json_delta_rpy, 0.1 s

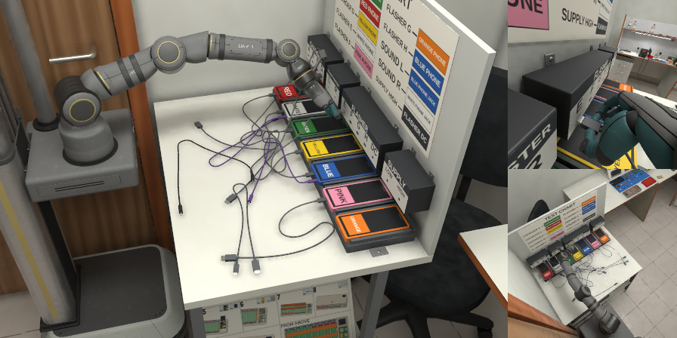R 733 -99 917, 56 -3 -83, -2 -100 3, 2, tips 14 31 90, 15 53 91, 5 38 53. Base. Camera 253 -1234 1760, 16 74 -65, 97 -22 -1

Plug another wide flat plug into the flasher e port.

{"arm": {"position": {"x": 1.0, "y": 0.1, "z": 1.0}, "rotation": {"roll": 0.1, "pitch": 0.4, "yaw": 0.3}, "grip": 0.00}}
